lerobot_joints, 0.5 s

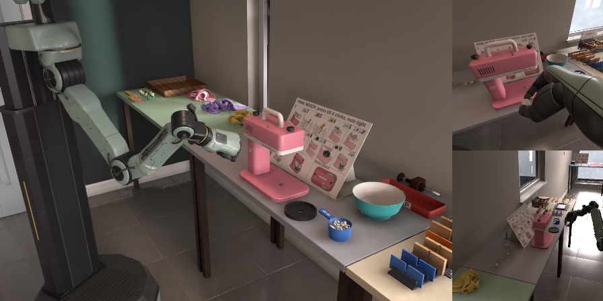R joints 5 37 97 51 -105 10, 658 157 991, -30 57 -76, 89 45 -1, 7, tips 21 38 149, 21 74 150, 9 54 75, -14 51 68. Torso joints 534. Base. Camera 1323 -971 1549, -47 79 -39, 87 50 -3
{"j1.pos": 4.5, "j2.pos": 36.7, "j3.pos": 97.2, "j4.pos": 50.9, "j5.pos": -104.8, "j6.pos": 10.0, "grip.pos": 6, "thumb_x.pos": 20.5, "thumb_y.pos": 37.7, "thumb_z.pos": 148.7, "index_x.pos": 21.0, "index_y.pos": 73.8, "index_z.pos": 149.8, "middle_x.pos": 8.6, "middle_y.pos": 54.4, "middle_z.pos": 75.0, "ring_x.pos": -13.7, "ring_y.pos": 51.4, "ring_z.pos": 67.6, "t1.pos": 534.3, "forward.pos": 0.0, "left.pos": 0.0, "turn_left.pos": 0.0}

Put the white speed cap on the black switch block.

{"j1.pos": -5.7, "j2.pos": 46.0, "j3.pos": 94.3, "j4.pos": 39.3, "j5.pos": -98.2, "j6.pos": 26.4, "grip.pos": 0, "thumb_x.pos": 22.3, "thumb_y.pos": 51.0, "thumb_z.pos": 144.6, "index_x.pos": 23.1, "index_y.pos": 60.8, "index_z.pos": 145.8, "middle_x.pos": 8.6, "middle_y.pos": 54.4, "middle_z.pos": 76.0, "ring_x.pos": -13.7, "ring_y.pos": 51.4, "ring_z.pos": 67.5, "t1.pos": 534.3, "forward.pos": 0.1, "left.pos": 0.0, "turn_left.pos": 0.0}
